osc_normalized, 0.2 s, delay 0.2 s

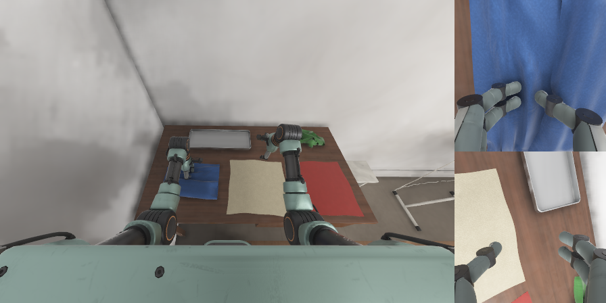R 591 -173 926, 37 15 -91, 92 -22 34, 79, tips 0 -49 146, 12 47 147, -12 47 147. L 496 216 817, -8 0 -100, -100 0 8, 18, tips 0 15 141, 12 -20 144, -12 -20 144. Base. Head 0 55. Camera 125 25 1561, 57 -1 -82, 0 -100 2

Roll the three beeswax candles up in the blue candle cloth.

[0.000, 0.000, 0.000, 0.000, 0.000, 0.000, -0.26, 0.000, 0.000, 0.000, 0.000, 0.000, 0.000, 0.000, 0.000, 0.000, 0.000, 0.000, 0.000, 0.000, 0.000, 0.000, 0.28, 0.000, 0.000, 0.000, 0.000, -0.010, 0.002, 0.000, -0.015, 0.000, 0.000, 0.000, 0.000, 0.000, 0.000]
